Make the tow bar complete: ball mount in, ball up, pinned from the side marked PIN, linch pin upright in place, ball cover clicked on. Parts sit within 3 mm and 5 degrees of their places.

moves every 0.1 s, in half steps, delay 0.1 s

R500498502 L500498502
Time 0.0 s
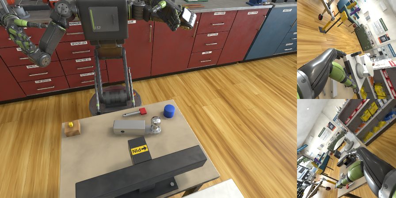C544 R395571409599510488487507401096t515488623i521606624m504606625r487607622l472604602e344635469 L522558434483511402406467513096t515512623i521394624m504394625r487393622l472396602e563585509

B503501501
B512502504
B523505507
B534507511
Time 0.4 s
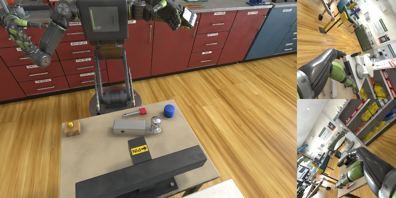C544 R396570408599509489488506401096t515488623i521606624m504606625r487607622l472604602e345635467 L523558433483510402406468512096t515512623i521394624m504394625r487393622l472396602e564585508

B544510513
B551511516
B556513517
B559513519
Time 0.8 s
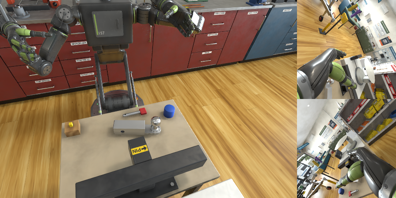C544 R410571387599510493492507401096t515488623i521606624m504606625r487607622l472604602e355635447 L536558418487511401406467508096t515512623i521394624m504394625r487393622l472396602e572585496

B558513518
B555512517
B551511516
B543509514
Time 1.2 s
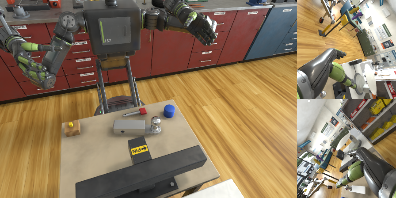C544 R431571360600510499498507400096t515488623i521606624m504606625r487607622l472604602e375635414 L555559398493511401406467503096t515512623i521394624m504394625r487393622l472396602e588585478

B534507511
B522505507
B511503503
hold
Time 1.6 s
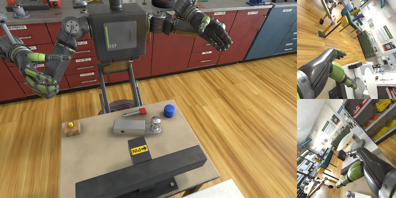C544 R440571350600510501501507400096t515488623i521606624m504606625r487607622l472604602e382635403 L563559391495511401406467501096t515512623i521394624m504394625r487393622l472396602e594585471

hold
hold
hold
hold
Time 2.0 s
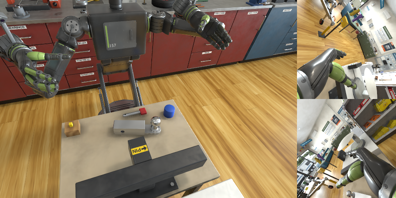C544 R439571351600510501500507400096t515488623i521606624m504606625r487607622l472604602e382635403 L562558392496511401405467501096t515512623i521394624m504394625r487393622l472396602e594585471

hold
hold
hold
hold
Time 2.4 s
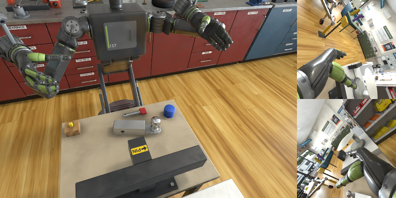C544 R440571351600510501500507400096t515488623i521606624m504606625r487607622l472604602e382635403 L562558392495511401405467501096t515512623i521394624m504394625r487393622l472396602e594585471

Rr500497501
Ri501500500m501500500r500476499l501488505
Ri502500500m502500500r501442481l505457504
R499498502r502439455l507437481
Ri502500500r503460449l506449455
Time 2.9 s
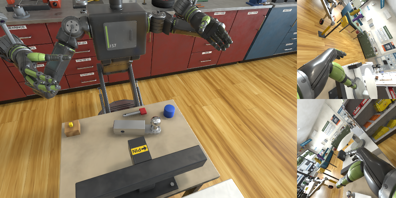C544 R440571351600510501500507400096t515488623i522605624m505606625r487565614l475577609e382635403 L562558392495511401405467501096t515512623i521394624m504394625r487393622l472396602e594585471

Rl502476457
Rr501499487l500498476
Rl501500494
R503500503499500502500r500500496l501500496
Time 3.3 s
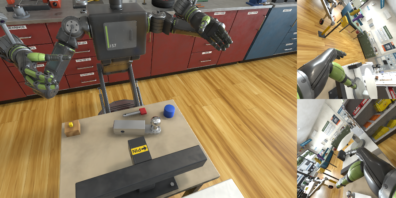C544 R440571351600510501500507400096t515488623i524605624m506606625r490540570l478539563e382635403 L562558392495511401405467501096t515512623i521394624m504394625r487393622l472396602e594585471

R511504506500500511500
R521508508499500519500r500500498
R532514512498498527500r500500499
R537520514498498533500
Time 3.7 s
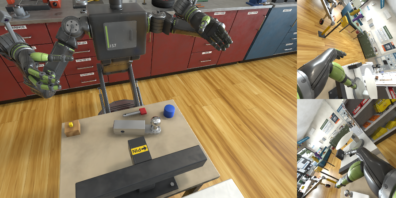C544 R442572351599517501500507400096t515488623i524605624m506606625r490540567l479539560e380633402 L562558392495511401405467501096t515512623i521394624m504394625r487393622l472396602e594585471

R541520516499498538500
R542520514499500538500
R542520514499500536500
R541522516499498536500
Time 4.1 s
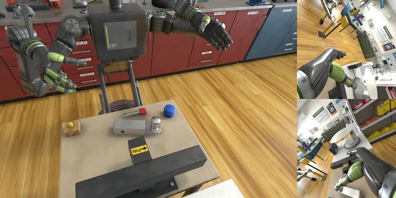C544 R452579354589545502499505400096t515488623i524605624m506606625r490540566l479539560e378623395 L562558392496511401405467501096t515512623i521394624m504394625r487393622l472396602e594585471

R541522516499498538500
R542522514499498538500
R544520514499498538500
R544520514499498536500e533448463
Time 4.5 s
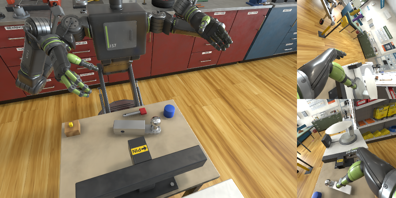C544 R460585357573568503500505400096t515488623i524605624m506606625r490540566l479539560e382613387 L562558392496511401405467501096t515512623i521394624m504394625r487393622l472396602e594585471

R545522517499500536500e528442466
R543522516497500537500e534438468
R544522514499498538500e537440469
R544522514499498536500e547442473
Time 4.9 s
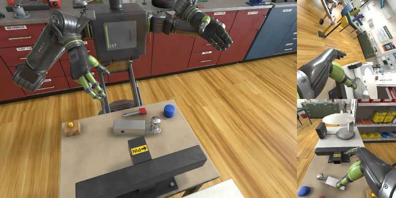C544 R469591360552585502499503400096t515488623i524605624m506606625r490540566l479539560e390600380 L562558392496511401405467501096t515512623i521394624m504394625r487393622l472396602e594585471

R544524514499498536500e550442476
R544524514499498536500e559446479
R546524515499498538500e562442483
R546524515499498538500e567444487
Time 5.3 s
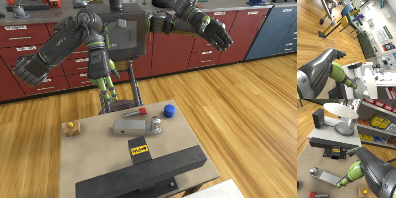C544 R478597363527596502500503400096t515488623i524605624m506606625r490540566l479539560e402588376 L563558392496511401405467501096t515512623i521394624m504394625r487393622l472396602e594585471

R544524514497498535500e569446494
R544526514497498535500e571444499
R544524514499498536500e575438505
R544528514499500536500t500501500m500499500e577446510
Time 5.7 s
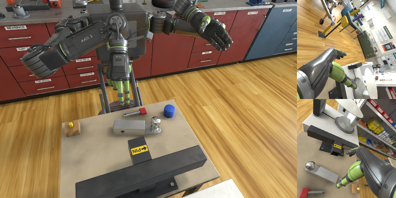C544 R486602365503600501501501400096t515488623i524605624m506606625r490540566l479539560e413579375 L563558392496511401406467501096t515512623i521394624m504394625r487393622l472396602e594585471

R542538514497500535500e580458515
R537550514497498535500i500496501e578468519
R530566511498498533500t500503501i500497501m500496500e573474521
R522580508499498530500t500506501i500494501m500495500e568478524
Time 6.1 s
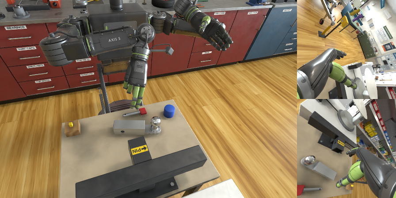C544 R494611368475597500501500400096t515489623i524605625m506606625r490540566l479539560e430569378 L563558392496511401406467501096t515512623i521394624m504394625r487393622l472396602e594585471

R515586506500498523500t500506501m500495500e557482524
R507588503499498519500t500507501i500495500m500495500e552494522
R502588501498500516500t500505500i500496500m500495500e541540509
R499580502500500513500t500505500i500496500m500495500e529580498
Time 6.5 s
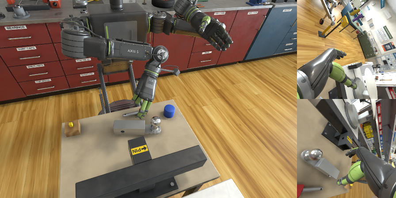C544 R497629369456590499502500400088t515495624i524598626m506600625r490540566l479539560e444566383 L563558392495511401406467501096t515512623i521394624m504394625r487393622l472396602e594585471

R499566502500500511500t500504500i500496500m500495500e516582497
R497546501500500506500t500506501l500500499e511560500
R497524501t500501500i500500499m501499500e502536501
R499508502t500507500i500497500m500496500e500516500
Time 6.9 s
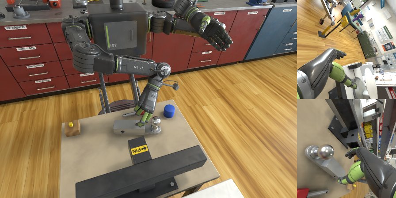C544 R497643369449586499502500400077t515501625i524593626m506594625r490540566l479539560e448581383 L563558392495511401406467501096t515512623i521394624m504394625r487393622l472396602e594585471

Rt500498499i500499500m500499500e500510500
Rm500499500
Rt500496500i500501500
hold
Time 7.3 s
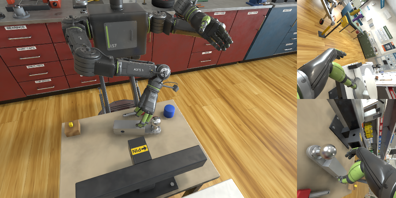C544 R498645369449586499502500400074t515503624i524592625m506592625r490540566l479539559e448583383 L563558392495511401406467501096t515512623i521394624m504394625r487393622l472396602e593585471

R497498501499500502500
hold
R496512500500500500500e498518499 Le499500502
R492532499t500502500i500498500m500498500e494538498
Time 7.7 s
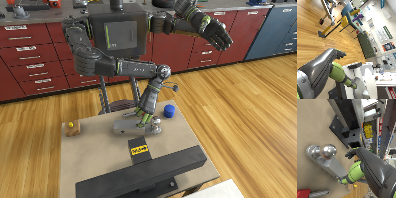C544 R498646369448586499502500400076t515501625i524592625m506592625r490540566l479539559e448584383 L563558392495511401406467501096t515512623i521394624m504394625r487393622l472396602e594585471

R491544496t500504500e494550500
R491544496t500501500i500499500m500499500e495554502
R494538498t500505500i500497500m500497500e496548505
R497540503t501518499i499490500m500490499r500501498l500501498e497552507
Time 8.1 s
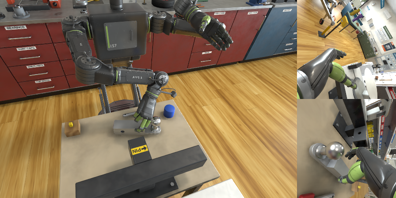C544 R496654368448586499502500400072t515503625i524591625m506591625r490540566l479539559e447592383 L563558392495511401406467501096t515512623i521394624m504394625r487393622l472396602e593585471

R497534501t500504500i500495500m500495500r500501500l500500501e499542508
R497534501t500506500i500496500m500496500l500500501e499536508
R497522501t499494500i501502500m500502501r500500501e502524507
Ri500501500m500501500
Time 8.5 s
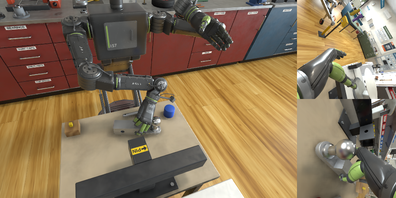C544 R496662368448586499502500400057t515512625i523584625m506584625r490541566l479539560e446601384 L563558392495511401406467501096t515512623i521394624m504394625r487393622l472396602e594585471

Ri500501500
R497500501t500502500i500498500m500497500
Rt500505500i500495500m500495500
hold
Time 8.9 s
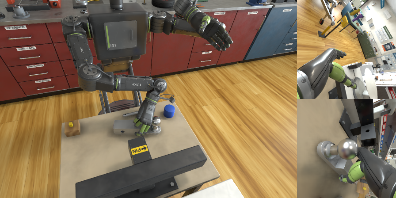C544 R496663368448586499502500400057t515511624i524583625m506583625r490540566l479539560e446603385 L563558392495511401406467501096t515512623i521394624m504394625r487393622l472396602e594585471

R497498501500502500500t500504500i500495500m500495500
Rt500504500i500495500m500495500
Rt500504500i500495500m500495500
Rt500499500i500495500m500495500
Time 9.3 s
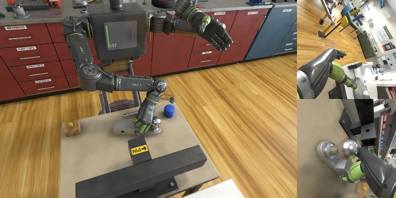C544 R496663368448586499501500400048t515514625i524578625m506578625r490540566l479539560e446603385 L563558392495511401406467501096t515512623i521394624m504394625r487393622l472396602e594585471

Rt500503500i500499500m500498500
Rt502522496i499490498m500490497r500500498l500500498
R499498502t504541488i498481496m499482494r500500497l501500497
Rt505548481i498476493m499477491
Rr500500497l501501497
Rt505548481i498474493m500475491r500500497
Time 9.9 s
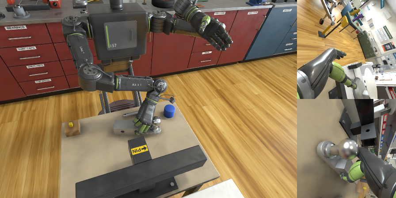C544 R496663369448586499501500400043t515517624i524576625m506576625r491540563l479539557e446603385 L563558392495511401405467501096t515512623i521394624m504394625r487393622l472396602e594585471

Rl500500498
Rt505548480r499500497l500500498
hold
R499488502r500500497l500501498
R499476502
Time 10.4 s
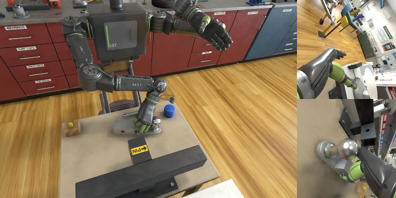C544 R496662368448586500501500400043t515517625i524575625m507576625r490540559l479540554e446603385 L563558392495511401405467501096t515512623i521394624m504394625r487393622l472396602e594585471

R500454500498494499500
R500428500498490499500r500501498l500501498e497452486
R501404503498490499500e493440485
R500402504500488500500e496440488
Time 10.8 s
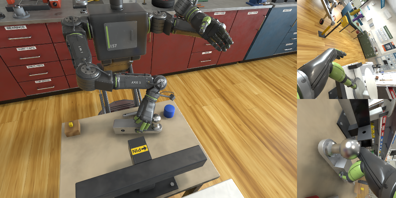C544 R496656368448586498505500400043t519517625i525576626m508575626r490540558l479541552e445599383 L563559391495511401406467501096t515512623i521394624m504394625r487393622l472396602e594585471

R499414504499482502500t502548479r499502499e487450489
R499488502500500500500e502500501
Re511518506
L497498501
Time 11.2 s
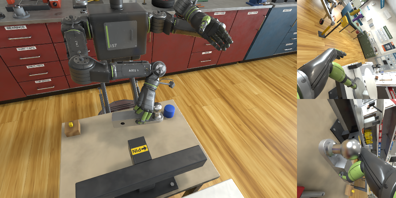C544 R496646369449586495510500400043t520517625i525576626m508575626r490543556l478541551e443594382 L563558392495511401405467501096t515512623i521394624m504394625r487393622l472396602e593586471

hold
hold
hold
R501490503
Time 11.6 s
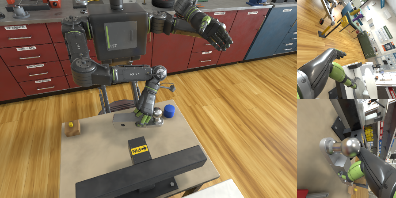C544 R496647369449586495509500400043t523517624i525576626m508575626r490543556l478541551e443593382 L563558392495511401406467501096t515512623i521394624m504394625r487393622l472396602e594585471

R501494503
R499494502
R499494502
hold
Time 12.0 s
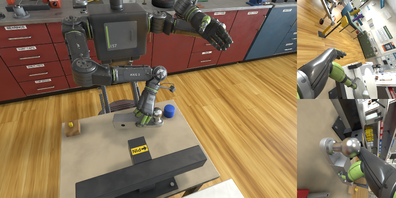C544 R496648369449586495509500400043t523517624i525576626m508575626r490543556l478541551e443594382 L563558392495511401406467501096t515512623i521394624m504394625r487393622l472396602e594585471

R499492502
R500492500
R499494502
hold
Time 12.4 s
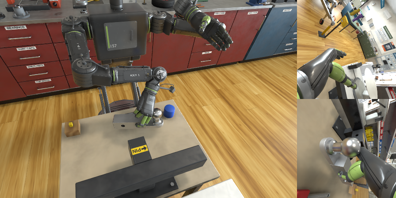C544 R496649368449586495509500400043t523517624i525576626m508575626r490543556l478541551e443595382 L563558392495511401406467501096t515512623i521394624m504394625r487393622l472396602e594585471

R499490502500498500500e500496500
R497486503498492499500e495484496
R493484506498484499500e490474492
R491480507497476501500e485474490
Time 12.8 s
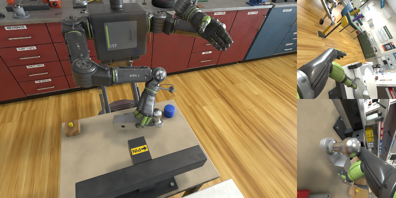C544 R496649368449586494512500401043t523517624i525576626m508575626r490543556l478541551e443594381 L563558392495511401406467501096t515512623i521394624m504394625r487393622l472396602e594585471

R488480508499472502500e476478489
R488480508499472502500e472484489
R488480508497470501500e474480490
R489482511497466501500e472478489
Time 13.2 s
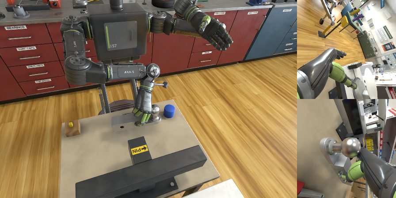C544 R494647369450585483530499405043t523517624i525576626m508575626r490543556l478541551e438590379 L563558392495511401406467501096t515512623i521394624m504394625r487393622l472396602e594585471

R489480511497464501500e466480489
R487478512499464502500e461480490
R488478510497462501500e459474489
R485484511497462501500e459476491
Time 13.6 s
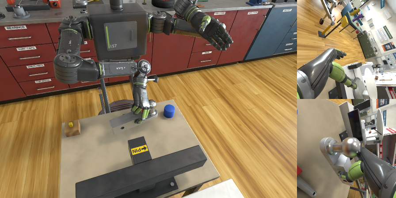C544 R492645370456584469554498416043t523517624i525576626m508575626r490543556l478541551e430586377 L563558392495511401406467501096t515512623i521394624m504394625r487393622l472396602e594585471

R487482512497462501500e456480492
R487478512497462501500e453478493
R487482512499462502500e452480497
R486480510498464499500e449474498
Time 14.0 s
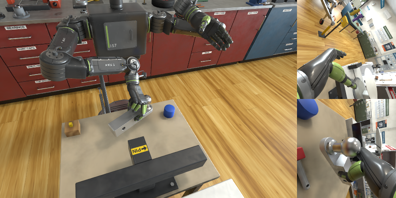C544 R489644372467583455578497438043t523517624i525576626m508575626r490543556l478541551e418581375 L563558392496511401405467501096t515512623i521394624m504394625r487393622l472396602e594585471

R485480511498464499500e447476499
R486476510497462501500e445476503 Le499496502
R485484511499462502500e440484505
R486482510497462501500e441484508
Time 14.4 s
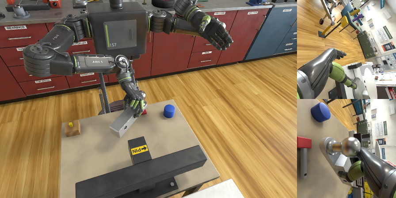C544 R487642373478582447591497459043t523517624i525576626m508575626r490543556l478541551e409578375 L563558392495511401405467501096t515512623i521394624m504394625r487393622l472396602e594585472

R486476508496462500500e439480509
R485480505497462501500e442474512
R486488503500462500500e441478516
R488488498498462499500e446478518
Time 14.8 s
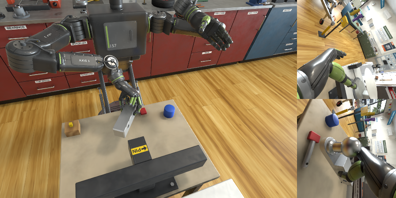C544 R484641373495581442599499489043t523517624i525576626m508575626r490543556l478541551e393574378 L563558392495511401405467501096t515512623i521394624m504394625r487393622l472396602e594585472

R489488496497464501500
R489486494497464501500
R489488494497462501500
R489488494497462501500
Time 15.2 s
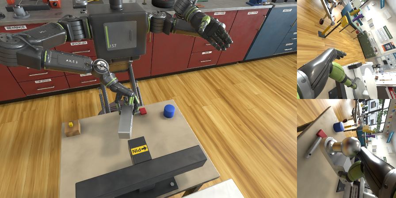C544 R483641372509580441599499514043t523517624i525576626m508575626r490543556l478541551e386572380 L563558392495511401405467501096t515512623i521394624m504394625r487393622l472396602e594585471

R489488494498466499500
R493488497500474500500
R494488500500482500500
R497488503500488500500
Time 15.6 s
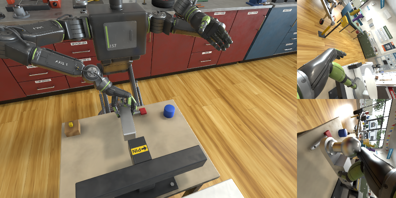C544 R482640370524580444592500539043t523517624i525576626m508575626r490543556l478541551e382564384 L562558392495511401405467501096t515512623i521394624m504394625r487393622l472396602e594585471

hold
hold
hold
R498488506498500499500
